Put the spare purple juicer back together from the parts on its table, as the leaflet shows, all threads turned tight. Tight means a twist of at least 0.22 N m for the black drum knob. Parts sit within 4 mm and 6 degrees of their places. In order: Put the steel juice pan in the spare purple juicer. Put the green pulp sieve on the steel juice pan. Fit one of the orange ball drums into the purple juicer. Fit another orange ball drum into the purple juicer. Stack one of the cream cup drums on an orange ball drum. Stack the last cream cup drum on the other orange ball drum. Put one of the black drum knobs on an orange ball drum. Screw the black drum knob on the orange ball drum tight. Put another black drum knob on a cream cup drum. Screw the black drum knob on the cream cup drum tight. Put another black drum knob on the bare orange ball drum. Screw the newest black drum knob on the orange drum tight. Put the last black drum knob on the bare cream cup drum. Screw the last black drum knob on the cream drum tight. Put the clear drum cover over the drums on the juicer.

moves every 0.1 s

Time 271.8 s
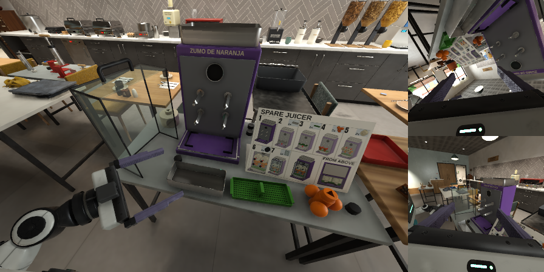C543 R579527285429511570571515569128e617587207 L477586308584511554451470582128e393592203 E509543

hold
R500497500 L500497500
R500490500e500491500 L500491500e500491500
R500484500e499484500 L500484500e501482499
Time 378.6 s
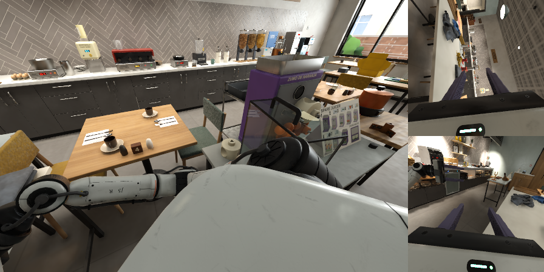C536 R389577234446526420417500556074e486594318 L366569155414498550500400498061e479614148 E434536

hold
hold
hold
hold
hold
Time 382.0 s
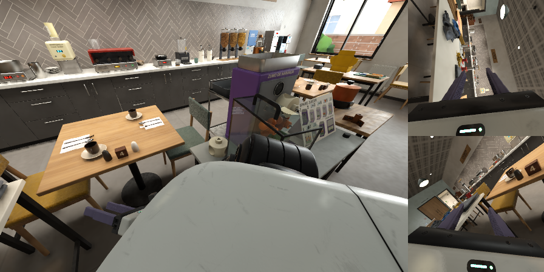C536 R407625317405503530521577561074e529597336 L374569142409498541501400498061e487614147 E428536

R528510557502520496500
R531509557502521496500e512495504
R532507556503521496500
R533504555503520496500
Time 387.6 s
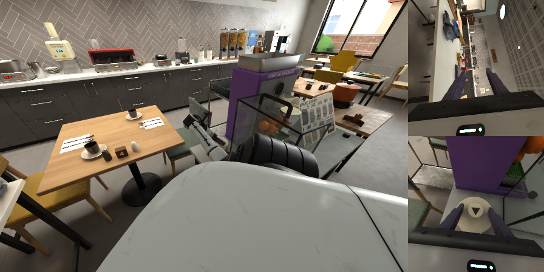C536 R524634423560571537552500415074e522598335 L374569142409498541501400498061e487614146 E428536

hold
hold
R500500500500500500460
R500500500500500500460
R500500500500500500460
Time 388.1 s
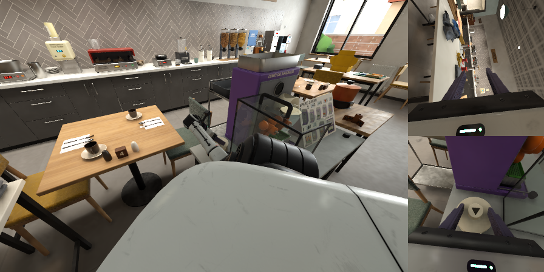C536 R524634423560571537552500415062e522598335 L374569142409498541501400498061e487614147 E428536

R500500500500500500469
hold
hold
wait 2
R499487500e497499501
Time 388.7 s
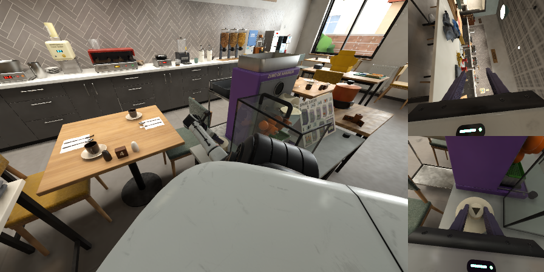C536 R524634423560571537552500415043e522598335 L374569142409499541501400498061e487614146 E428536

R497474500501500501500
R487467503508499504500
R474470504515497508500
R463480505521496512500
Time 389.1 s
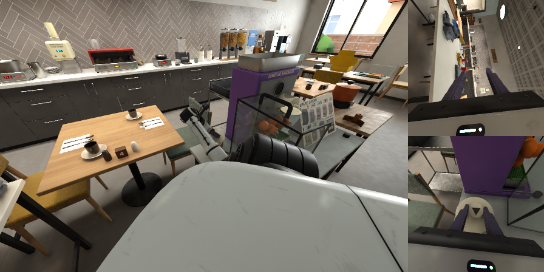C536 R516621425552569550554518418043e522599334 L374569142409499541501400498061e487614146 E428536

R458487504523496515500
R458487501523495517500
R459483498523495519500
R459480496521495521500
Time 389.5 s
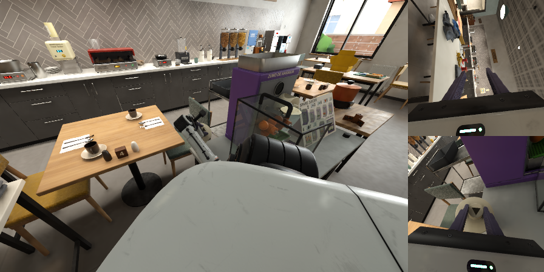C536 R497615425529559575549559435043e522606323 L374569142409499541501400498061e487614146 E428536

R459477494519494521500
R459475491518493522500
R457473488516492524500e498512473
R455473485514490525500
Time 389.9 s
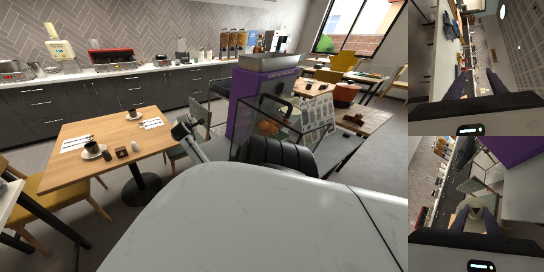C536 R478605420501543590528586458043e522612312 L374569142409499541501400498061e487614146 E428536

R454473482512489525500
R453474479509488525500
R452474476506487526500
R452475473504486526500
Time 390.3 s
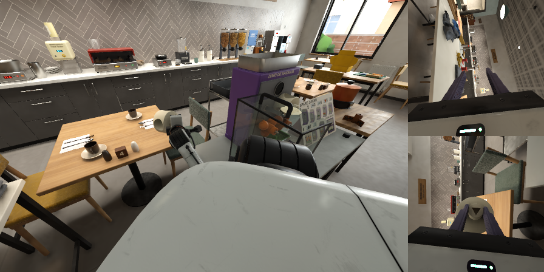C536 R458594411470527592499596471043e521615303 L374569142409499541501400498061e487614146 E428536

R453476471502486526500
R454478468499485526500
R456480465497484525500
R458482463495483524500
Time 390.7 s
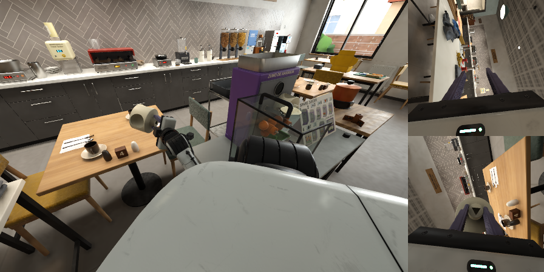C536 R438585396442513581470589465043e522616297 L374569142409499541501400498061e487614146 E428536

R460485461492483524500
R463487459489483523500
R466488458488483521500
R469490457486483520500e506500497
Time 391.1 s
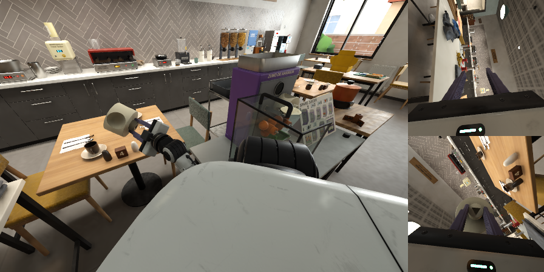C536 R422580378421502561456568441043e525616295 L374569142409499541501400498061e487614146 E428536

R471493457484483519500e506500497
R474494457482483517500e507500500
R477496457481483515500e509499503
R480498458480483514500e510499504
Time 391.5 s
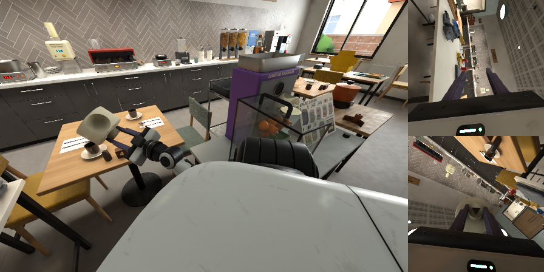C536 R411578359408495539462536415043e527616295 L374569142409499541501400498061e487614146 E428536

R483500458479483513500
R485501458478483511500
R487502459477484509500
R489502460476484507500
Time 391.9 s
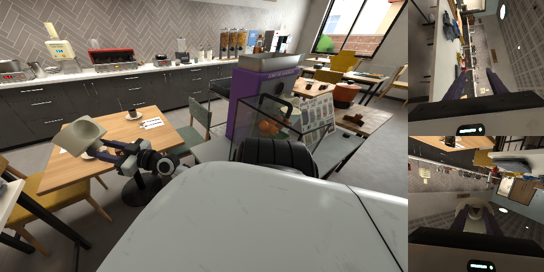C536 R404579341402490518482499402043e531616297 L374569142409499541501400498061e487614146 E428536

R492503461476484506500e507498505
R494505462475484505500e507499504
R495505463475484504500e505499503
R497504464475485503500
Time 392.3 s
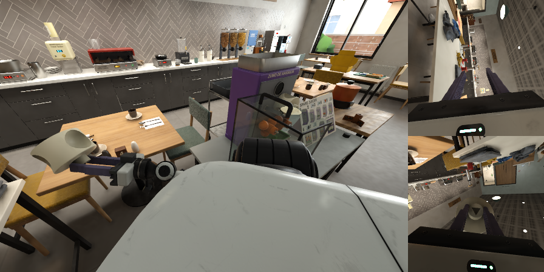C536 R402581324401487498506461408043e534615298 L374569142409499541501400498061e487614146 E428536

R498504465475485502500
R500505466475485500500
R501505467475485499500
R503503468474485499500
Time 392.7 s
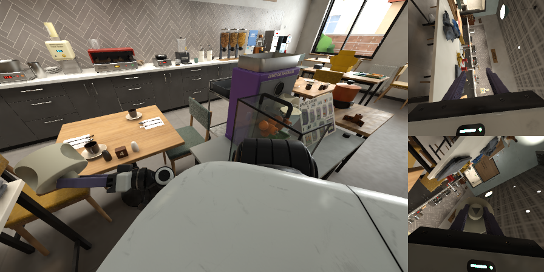C536 R402584309403485482524429434043e535615296 L374569142409499541501400498061e487614146 E428536

R504502469474485499500
R505502470475485498500
R506502472475486497500
R507501473475486496500
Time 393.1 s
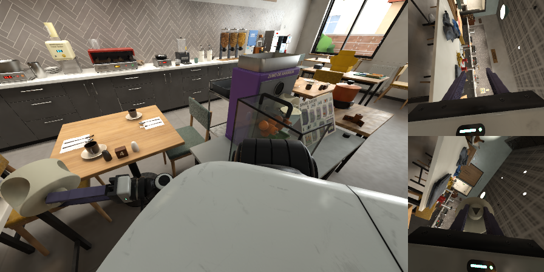C536 R404585297408479468530408473043e536616294 L374569142409499541501400498061e487614146 E428536

R508500475475485496500
R509499477475485496500
R509497478475486496500
R510495480475486495500
